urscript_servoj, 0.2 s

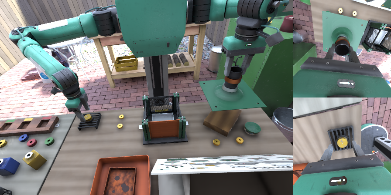R joints 89 78 -109 126 -102 75 -40, 421 -377 896, 0 0 -100, -100 -1 0, 64. L joints 96 62 -83 124 99 -98 64, 461 274 1085, 0 0 -100, 0 -100 0, 44. Torso joints 655. Base. Camera 912 -6 1392, -75 -8 -65, 0 99 -12
servoj([1.5606, 1.3530, -1.8949, 2.2003, -1.7783, 1.3049, -0.7004]) # right
rq_move(106) # right
servoj([1.6743, 1.0771, -1.4532, 2.1681, 1.7318, -1.7118, 1.1089]) # left
rq_move(154) # left
set_torso([0.655])
set_base([0.000, 0.000, 0.0000])

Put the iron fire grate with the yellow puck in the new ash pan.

servoj([1.5596, 1.3516, -1.8945, 2.2016, -1.7791, 1.3048, -0.6977]) # right
servoj([1.6774, 1.0767, -1.4510, 2.1680, 1.7352, -1.7148, 1.1098]) # left
rq_move(177) # left
set_base([0.000, 0.000, -0.0001])
